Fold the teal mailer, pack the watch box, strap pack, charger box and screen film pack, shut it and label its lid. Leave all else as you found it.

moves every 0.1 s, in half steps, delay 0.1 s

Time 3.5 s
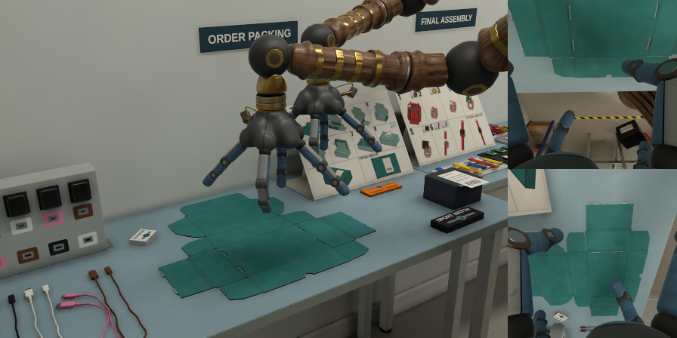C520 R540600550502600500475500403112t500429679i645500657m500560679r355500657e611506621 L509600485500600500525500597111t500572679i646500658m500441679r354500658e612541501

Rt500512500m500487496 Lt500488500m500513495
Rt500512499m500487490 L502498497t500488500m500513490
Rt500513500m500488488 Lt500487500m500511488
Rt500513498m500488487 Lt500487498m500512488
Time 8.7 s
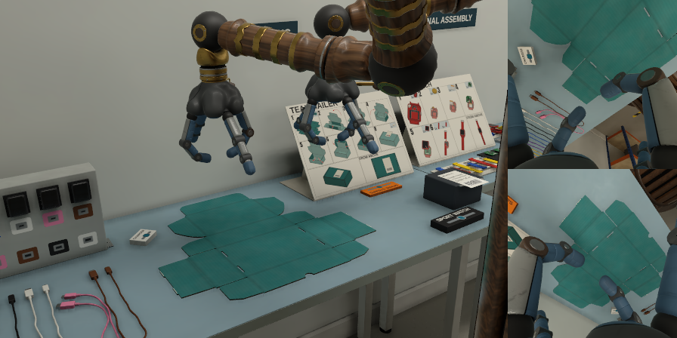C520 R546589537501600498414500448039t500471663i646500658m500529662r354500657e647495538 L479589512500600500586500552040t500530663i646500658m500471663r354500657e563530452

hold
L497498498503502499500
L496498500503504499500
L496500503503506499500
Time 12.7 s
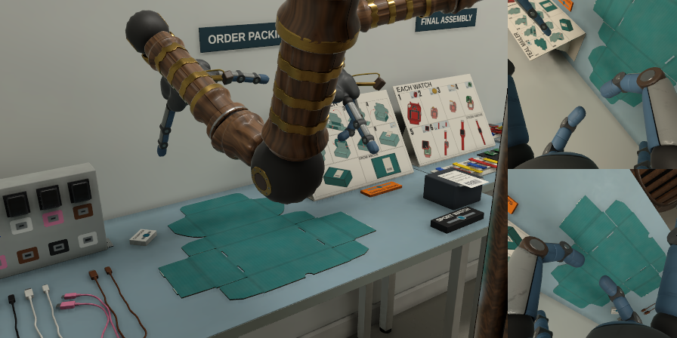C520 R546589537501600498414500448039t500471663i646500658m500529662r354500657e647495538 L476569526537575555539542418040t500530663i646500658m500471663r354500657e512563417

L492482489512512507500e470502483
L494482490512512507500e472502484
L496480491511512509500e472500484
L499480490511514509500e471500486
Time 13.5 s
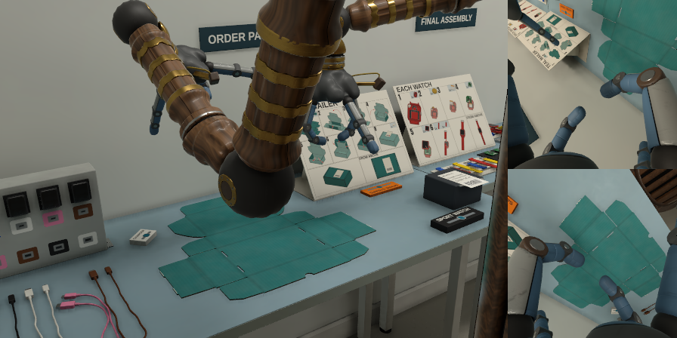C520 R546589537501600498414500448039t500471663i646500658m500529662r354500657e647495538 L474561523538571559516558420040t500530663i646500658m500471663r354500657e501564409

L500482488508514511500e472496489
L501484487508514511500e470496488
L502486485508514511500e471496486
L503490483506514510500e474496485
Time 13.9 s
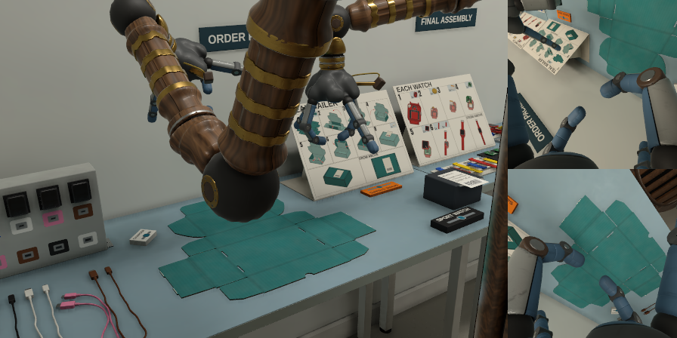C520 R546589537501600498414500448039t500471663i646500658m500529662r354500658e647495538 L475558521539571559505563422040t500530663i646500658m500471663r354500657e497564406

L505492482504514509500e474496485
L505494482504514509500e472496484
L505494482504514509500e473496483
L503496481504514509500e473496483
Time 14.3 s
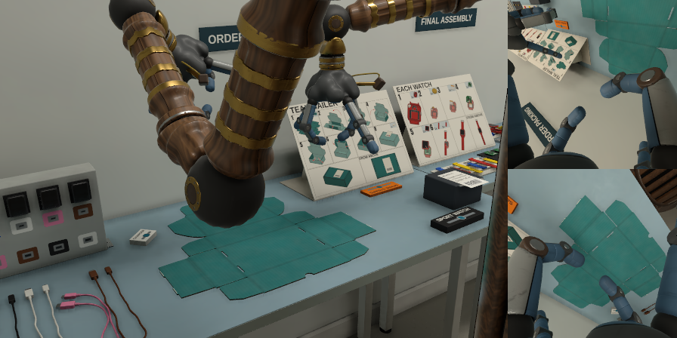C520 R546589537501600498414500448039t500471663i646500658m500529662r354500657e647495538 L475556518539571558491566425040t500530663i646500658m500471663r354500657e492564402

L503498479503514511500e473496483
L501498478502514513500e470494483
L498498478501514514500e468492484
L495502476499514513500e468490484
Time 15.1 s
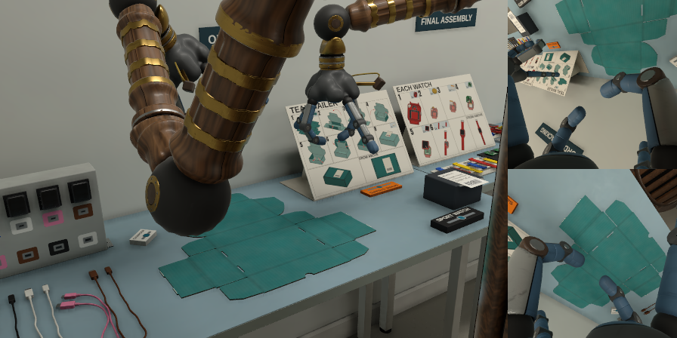C520 R546589537501600498414500448039t500471663i646500658m500529662r354500658e647495538 L474557509535578551463562431040t500530663i646500658m500471663r354500657e481561393

L486512467493512517500e463484480
L484514466493512517500e463484477
L485516464493512517500e465486476
L484518463493512517500e466486474
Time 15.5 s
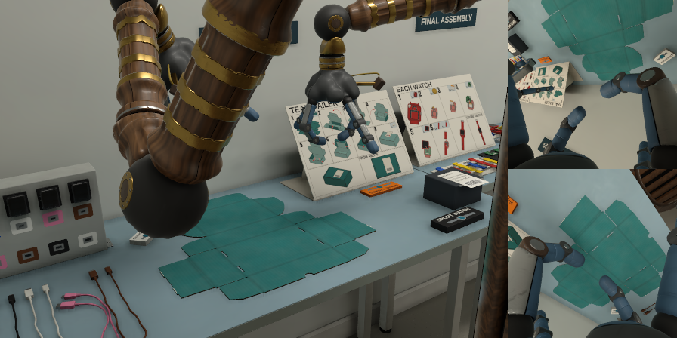C520 R546589537501600498414500448039t500471663i646500658m500529662r354500658e647495538 L470561501527585544447552433040t500530663i646500658m500471663r354500657e472559385

L485520462491512516500e469486474
L487520458490510513500e469484474
L487522458490510513500e472484473
L488524456489510512500e473486474
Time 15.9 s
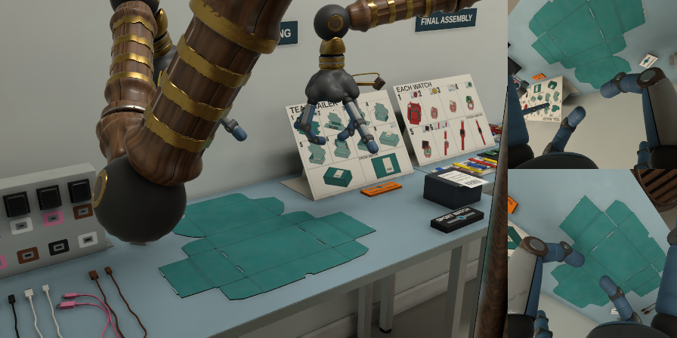C520 R546589537501600498414500448039t500471663i646500658m500529662r354500657e647495538 L467565494521590538438543434040t500530663i646500658m500471663r354500657e468557380

L488522456490510510500e473486474
L489522457490510510500e476486473
L490524456490510510500e479486472
L490524456489508508500e481486473
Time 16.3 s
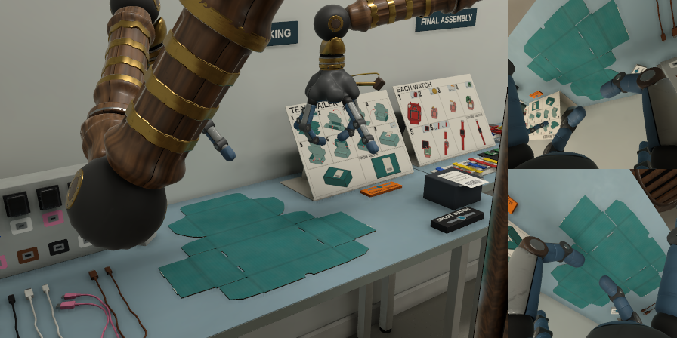C520 R546589537501600498414500448039t500471663i646500658m500529662r354500658e647495538 L464570485516594530430532437040t500530663i646500658m500471663r354500657e464555373

L492524457489508508500e482488474
L494522458489508508500e484488475
L494522458490508506500e486488476
L496522459491508504500e486490476
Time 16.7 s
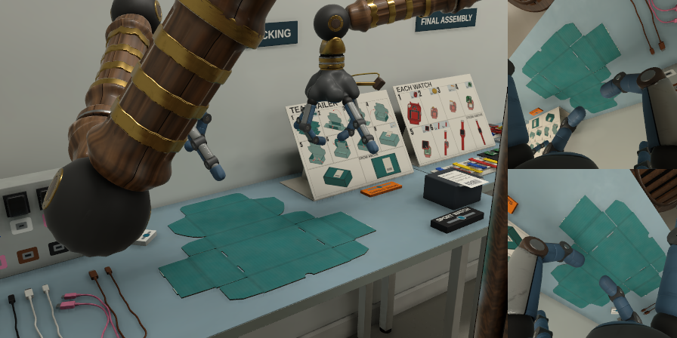C520 R546589537501600498414500448039t500471663i646500658m500529662r354500657e647495538 L462577474511597521423522440040t500530663i646500658m500471663r354500657e461553364

L497520460491508504500e488490477
L496518461491506504500e490490481
R501498498 L497518464491506504500e492490482
L499518465491506504500e492492482
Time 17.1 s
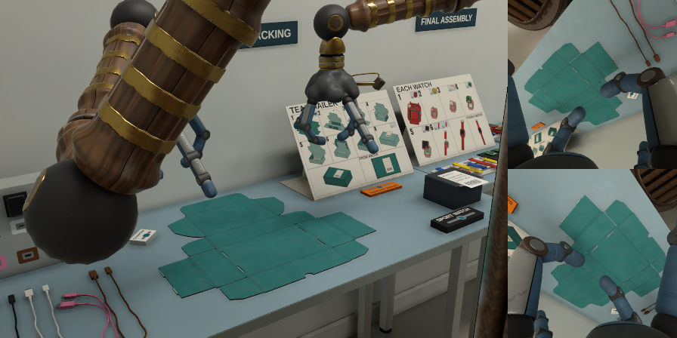C520 R546589537501600498414500448039t500471663i646500658m500529662r354500657e647495538 L461581467509598515420516442040t500530663i646500658m500471663r354500657e460551359

L501514466494504503500e493492484
L501512469494504503500
L499512472495504502500
L500512475493504501500
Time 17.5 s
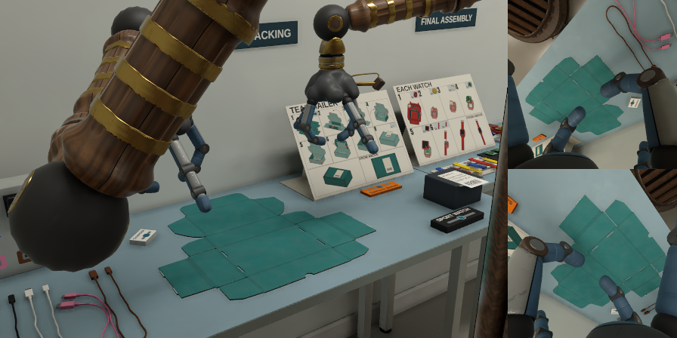C520 R546589537501600498414500448039t500471663i646500658m500529662r354500658e647495538 L460585459507599510418511444040t500530663i646500658m500471663r354500657e459550354

L501510478
L502508480495502502500
L501506482
L502504485497502501500
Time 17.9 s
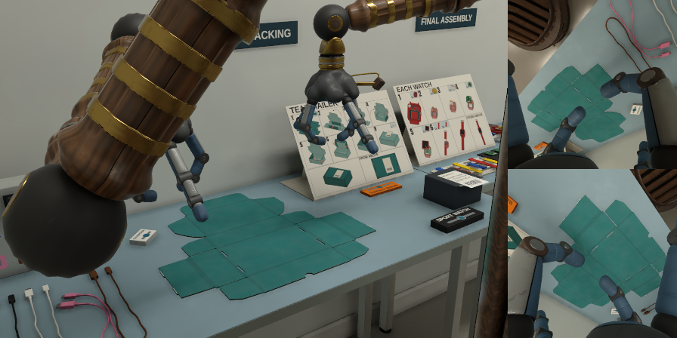C520 R546589537501600498414500448039t500471663i646500658m500529662r354500658e647495538 L460587454506600505416508446040t500530663i646500658m500471663r354500657e460550351

L502504488497502501500
L502502492
L500500496
L502500497
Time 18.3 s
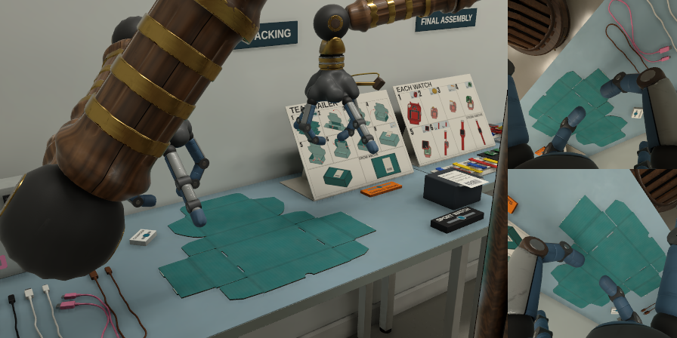C520 R546589537501600498414500448039t500471663i646500658m500529662r354500658e647495538 L460588452506600504416507447040t500530663i646500658m500471663r354500657e460550350

hold
hold
L501498498
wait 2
L503498499
hold
L503498499
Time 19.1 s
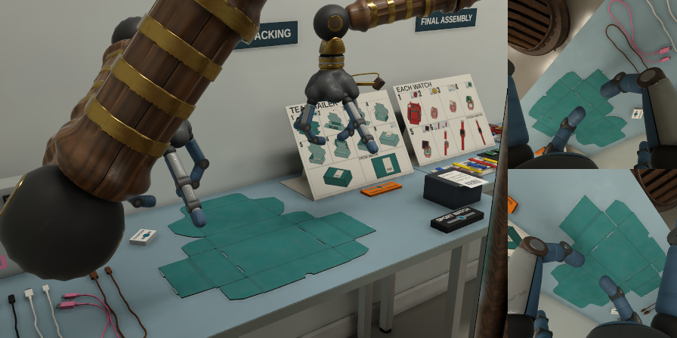C520 R546589537501600498414500448039t500471663i646500658m500529662r354500658e647495538 L460588452506600504416507447040t500530663i646500658m500471663r354500657e460550350

hold
L503498499500502500500
hold
R492514493 L510514503e485488503
R476544485 L525544512e470476501
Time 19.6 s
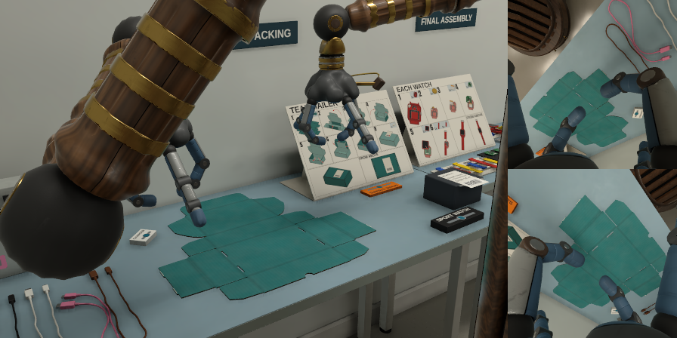C520 R545589537501600498414500448039t500471663i646500658m500529662r354500657e647495538 L461589452506600504415507447040t500530663i646500658m500471663r354500657e460549350

R464568478 L535568519e465470506
R457582474 L538580521e486490513
R457586474 L538588521
R458590472502498501500 L543590522
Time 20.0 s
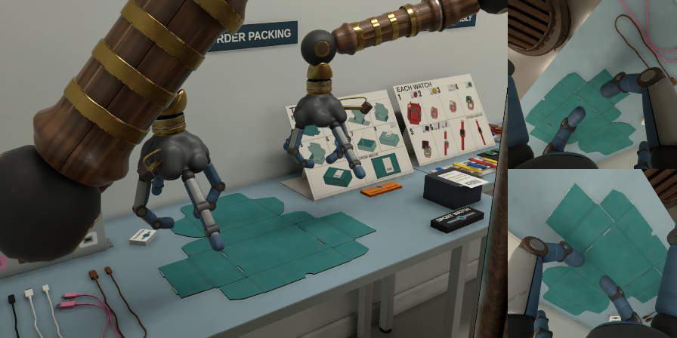C520 R537605532502600498414500448039t500471663i646500658m500529662r354500658e638503536 L468604457506600503415507447040t500530663i646500658m500471663r354500657e455545351

R458588472 L543590522
R458590472e438548475 L545590523
R458588472e438546472 L542588523
R460584473501498503500e441546470 L540582522
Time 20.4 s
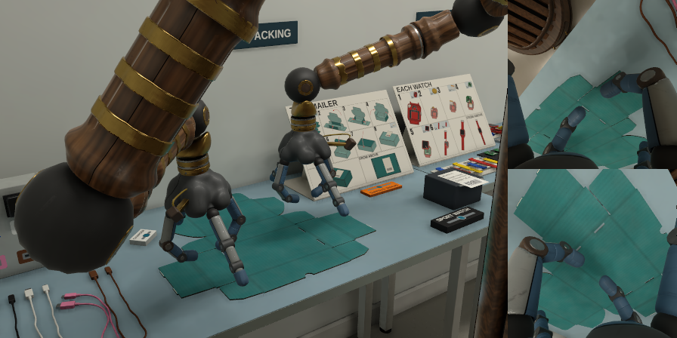C520 R528625526502600498415501448039t500471663i646500658m500529662r354500658e625514531 L477624462506600503415507447040t500530663i646500658m500471663r354500657e460551355

R463578475e447542468 L536576518
R471570482 L531568515
R483550489 L520550509
R495522493 L510522503
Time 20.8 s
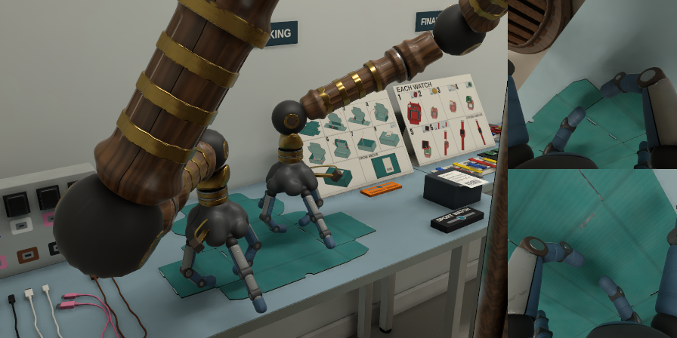C520 R520641522502600498415500447039t500471663i646500658m500530662r354500658e613523525 L483641466506600503415507447040t500530663i646500658m500471663r354500657e467556361

hold
hold
R503496499500500500500
hold
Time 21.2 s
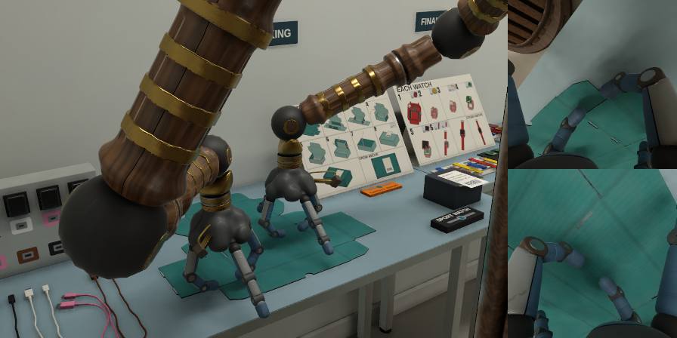C520 R520643521501600498415500447039t500471663i646500658m500530662r354500658e612525523 L484642467506600504415507447040t500530663i646500658m500471663r354500657e468557361

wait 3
R503498499
hold
hold
R502500501
hold
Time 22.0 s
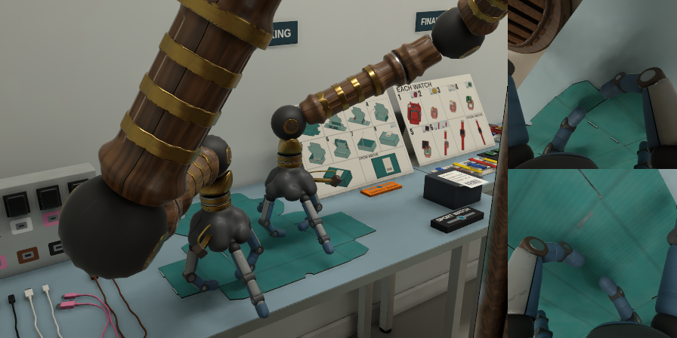C520 R520643522502600498415500447039t500471663i646500658m500530662r354500658e612525523 L484642467506600504415507447040t500530663i646500658m500471663r354500657e468557361

R503502499
R507516499 L503502499
R511532501500502500500 L504506500
R509534500 L504506500
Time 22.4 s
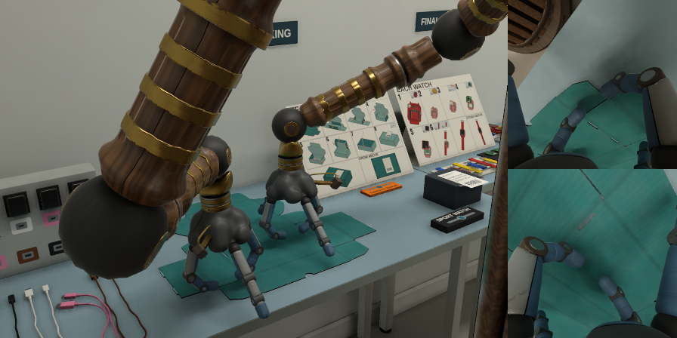C520 R521645522502600498415500447039t500471663i646500658m500530662r354500658e612526523 L484643467506600504415507447040t500530663i646500658m500471663r354500657e468557361

R504528500 L504506500
R501520498 L503506502
R503522499r498500498 L503508502
Rt500500501m500499501r501500500
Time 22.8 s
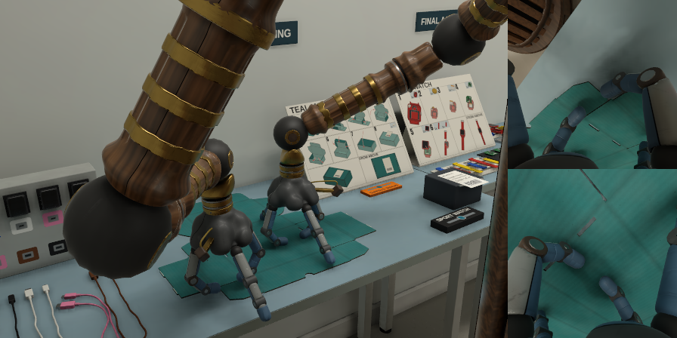C520 R521649522501600498415500448039t500471661i646500658m501529660r354500657e611528521 L485644467506600504415507447040t500530663i646500658m500471663r354500657e468557362

Rt500503500i497500503m499495499r504500503
Rt500507498i493500506m499489496r507500506
Rt500510496i491500508m499484492r509500508 L502498501
Rt500507498i492500507m499489495r511500509
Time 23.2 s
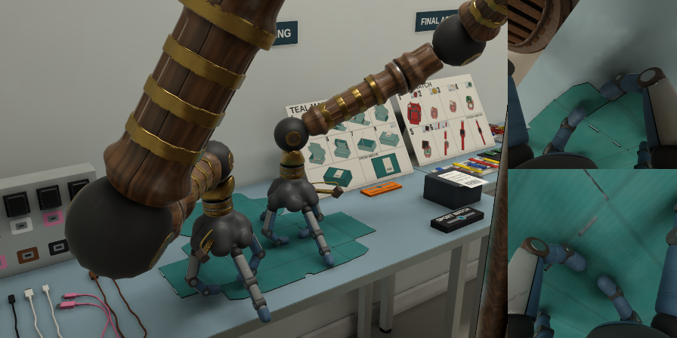C520 R521650523500600500415500448022t500478657i644500659m500520656r356500659e612529521 L485645467506600504415507447040t500530663i646500658m500471663r354500657e469557363

Rt500492506i499500500m500510507r501500501
Ri498500501r501500500
R505514496t500489507i501500499r501500500
Rt500489507i503500497m500511506r498500497
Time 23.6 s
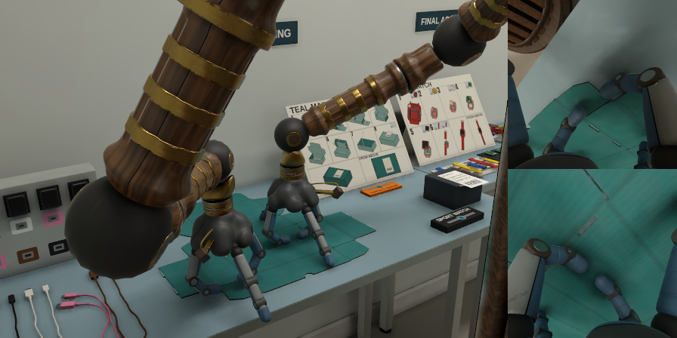C520 R521650523500600500415500448024t500477657i644500659m500521657r355500658e612529521 L485645467506600504415507447040t500530663i646500658m500471663r354500657e468557362

Rt500488508i502500498m500512507r499501499 L502498501
Rt500487509m500514508r498501499
Rt500486510m500515509r497501498
Rt500486511m500516510r501500501 L504506500
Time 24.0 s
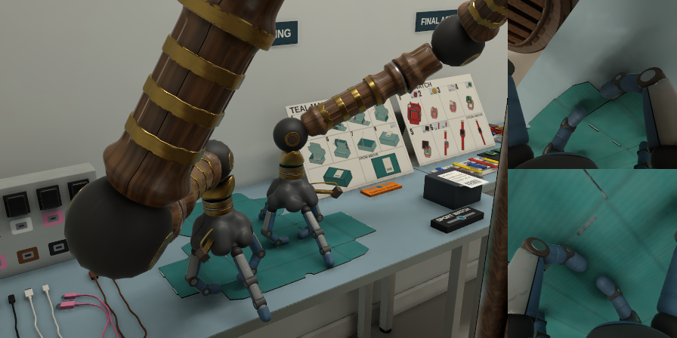C520 R521650522501600499415500448028t500475658i646500657m500523657r352500655e611529520 L485645467506600504415507447040t500530663i646500658m500471663r354500657e468557363

Rt500485511m500516510r503500502 L505520503
Rt500484512m500516511 L509522505
Rt500484512m500517511r502500502 L510514506
Rt500483512m500517511r502500502 L512506507
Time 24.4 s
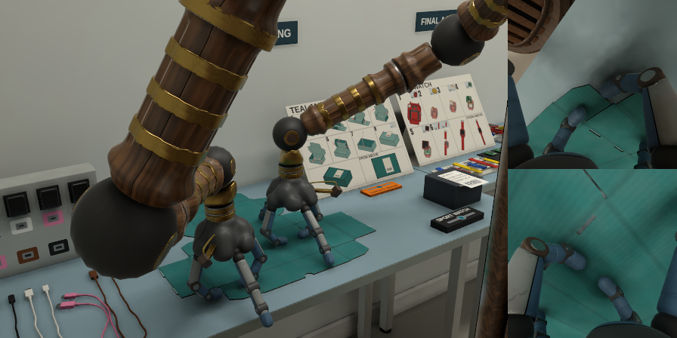C520 R520649522501600498415500448034t500473660i646500657m500527660r354500657e611528521 L486649468506600504415507447040t500530663i646500658m500471663r354500657e470558364

Rm500517511r500500501 L514502508
Rt500483511 L517500507
Rt500483511m500516511 L513500505
Rt500483511 L511496504
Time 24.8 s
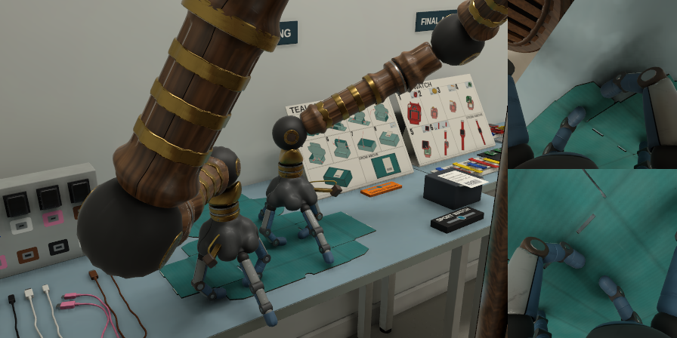C520 R520649522501600498415500448038t500472662i646500657m500529661r354500657e611528521 L488649469506600504415507447041t500531663i646500658m500471663r354500657e471559365

Rt500483511m500517511 L510488503
L510478503t500497499
Rt500483510 L510468503t500496498
Rt500482510m499517510 L515462506t500495498e501502503
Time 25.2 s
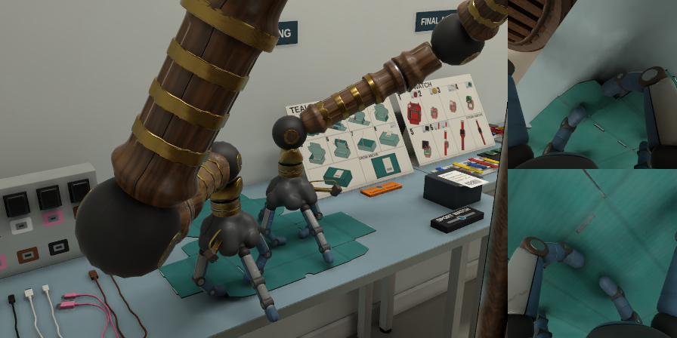C520 R520649522501600498415500448039t500471662i646500657m500529662r354500657e611528521 L488646469506600504415507447043t500533665i646500658m500471663r354500657e470558365

L522456510t500494497e505504507
L530456517501502498500
Rt500483510m499517510 L538460521503502495500t500493496
L545466525504500493500
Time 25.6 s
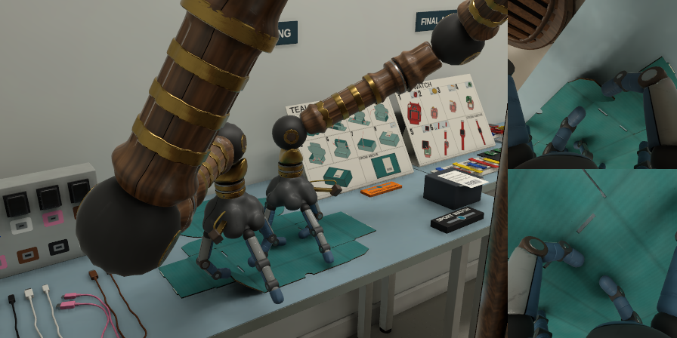C520 R520649522501600498415500448040t500470663i646500657m500530662r354500657e611528521 L491636471506600504415507448042t500532664i646500658m500471663r354500657e470558366

L552476529505500491500t500494498
L556486531506500490500
Rt500484511 L553496532508500486500t500500502
L551506531509500484500t500503503
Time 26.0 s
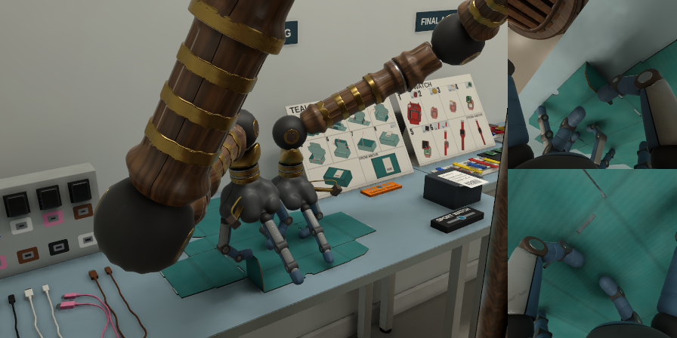C520 R520649522501600498415500448041t500470663i646500657m500530663r354500657e611528521 L503631479514599508416516448034t500524659i646500658m500471663r354500657e474561371

L551516528511500483500t500504504
Rm499517510 L547528526511500483500t500505504
L537540520511500483500t500505504e532516495
Rm498516510 L530546517510500485500t500504502
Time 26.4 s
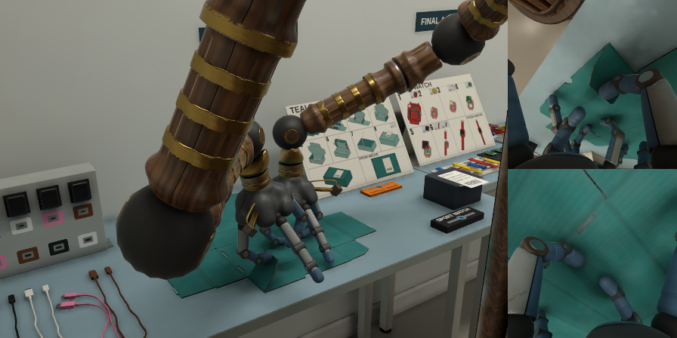C520 R520648522501600499415500447041t500470663i646500657m500530663r354500657e611528521 L513637485526595516419530450038t500528663i646500658m500471663r354500657e480564371

Rt500484510 L519548511510500487500
L509518505
L500466500500500500500
L490428492495500509500
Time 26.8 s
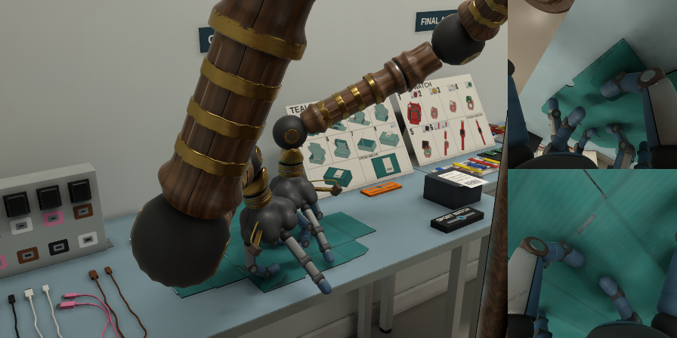C520 R520648522501600498415500447041t500470663i646500657m500530663r354500657e611528521 L516641486531593519421536451041t500531664i646500658m500471663r354500657e483565370

L478412486490500513500
L466420479490500515500t500499499e471486507
L451446473490500515500e470486500
Rt500484509 L434472470490500513500e465482492
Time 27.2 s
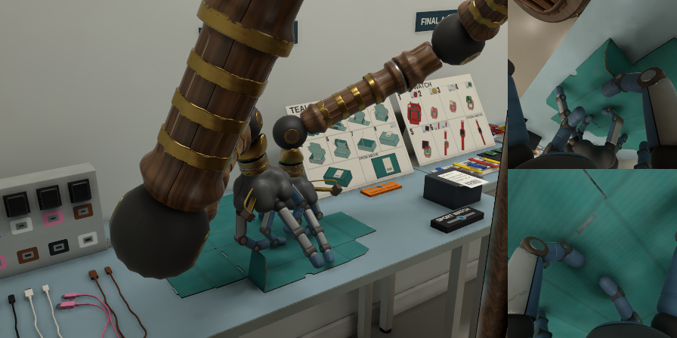C520 R520648522501600498415500447041t500470663i646500657m500530663r354500657e611528521 L508624481521597513418525449040t500531663i646500658m500471663r354500657e475562370

L416488470490500513500e460478489
R508526498 L411496483491500511500
Rt500485509 L419500510495500509500
Rm498516510 L427502537495502509500
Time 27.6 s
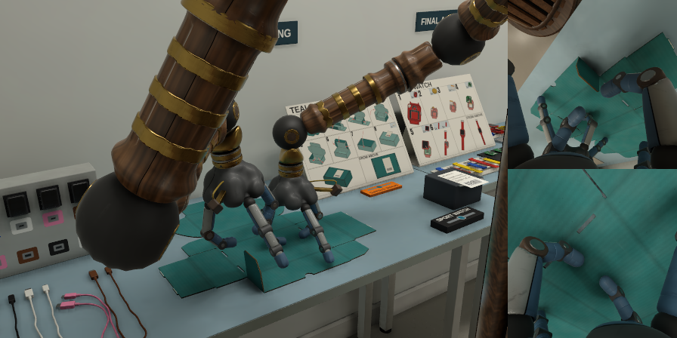C520 R520648522501600499415500447041t500470663i646500657m500530663r354500657e611528521 L491622477514599508416516448040t500530663i646500658m500471663r354500657e469558368

L429504559495500509500
L431506574496500507500
Rt500486508 L436510583497500505500
L439512585499500506500
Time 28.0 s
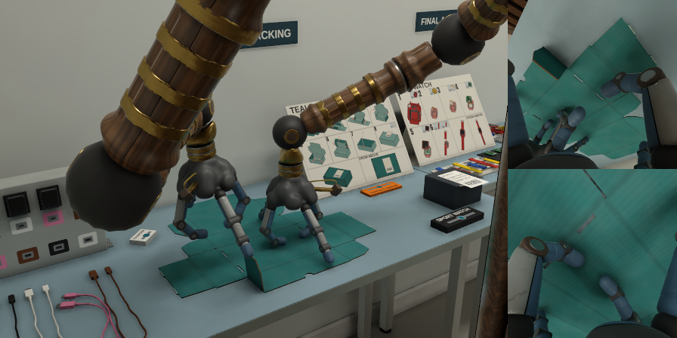C520 R520648522501600498415500447041t500470663i646500657m500530663r354500657e611528521 L475624490509599504415510448040t500530663i646500658m500471663r354500657e462553381

Rm497516510 L445514582
L452516570502500505500
Rt500487508 L460518556
L466528541
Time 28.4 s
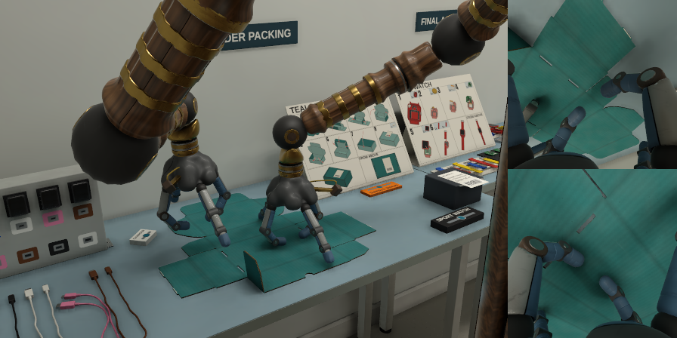C520 R520648522501600498415500447041t500469663i646500657m500530663r354500657e611528521 L463627507507600503415507448040t500530663i646500658m500471663r354500657e458545400

L472544530
Rt500488508 L477558524e508490539
L481568517
L488558509
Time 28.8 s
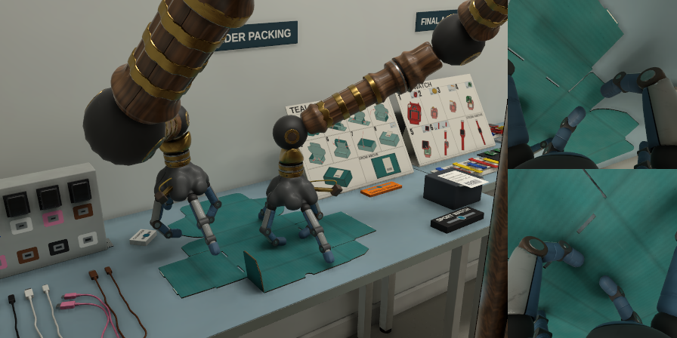C520 R520648522501600498415500447041t500470663i646500657m500530663r354500657e611528521 L457638513506600503415507448040t500530663i646500658m500471663r354500657e459542409

Rt500488507 L495530504
hold
Rt500489507
hold
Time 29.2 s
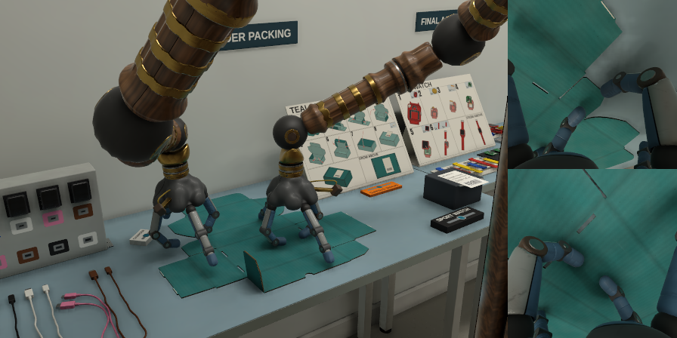C520 R520649522501600498415500447041t500469663i646500657m500530663r354500657e612528521 L456643514506600504415507448040t500530663i646500658m500471663r354500657e461542412

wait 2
Rt500490507 L503502499
hold
L502502501
hold
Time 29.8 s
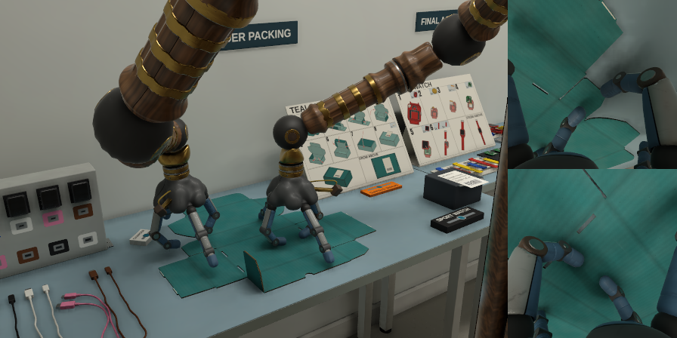C520 R520649522501600498415500447041t500469663i646500657m500530663r354500657e612528521 L456644514506600504415507448040t500530663i646500658m500471663r354500657e461542412

Rt500491507
L503502499
L503514499
Rt500491506 L504528500
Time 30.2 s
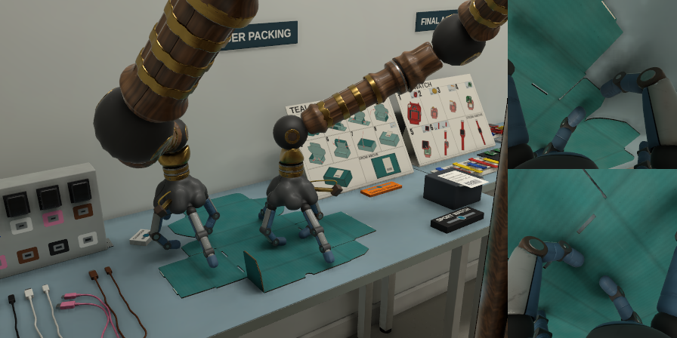C520 R520649522501600498415500447041t500470663i646500657m500530663r354500657e612528521 L456644514506600504415507448040t500530663i646500658m500471663r354500657e461542413

L507526504
Rt500492506 L509516505
L510506506
L514502508
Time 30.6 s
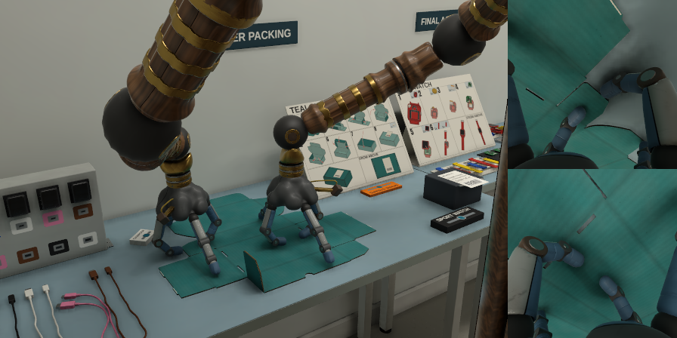C520 R520649522500600498415499447041t500470663i646500657m500530663r354500657e612528521 L457649515506600504415507448039t500530662i646500658m500471663r354500657e464543415

L514502508
L510500506
Rm497516510 L509494505
Rt500493506 L507486504t500498500
